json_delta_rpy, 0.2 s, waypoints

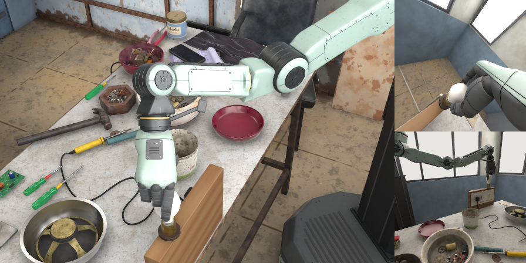R 802 287 304, 0 0 -100, 31 95 0, 33, tips 19 20 149, 20 92 150, 8 54 75, -13 52 68. Camera 922 969 1104, -20 -73 -66, -96 29 -2

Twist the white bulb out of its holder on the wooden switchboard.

{"arm": {"position": {"x": 0.1, "y": -0.2, "z": 0.3}, "rotation": {"roll": 0.1, "pitch": 0.0, "yaw": -0.2}, "grip": 0.16, "thumb": {"thumb_x": 1.5, "thumb_y": 5.0, "thumb_z": -0.5}, "index": {"index_x": 0.5, "index_y": -5.5, "index_z": -0.5}, "middle": {"middle_x": 0.0, "middle_y": 0.0, "middle_z": -0.1}, "ring": {"ring_x": 0.0, "ring_y": 0.1, "ring_z": 0.0}}}
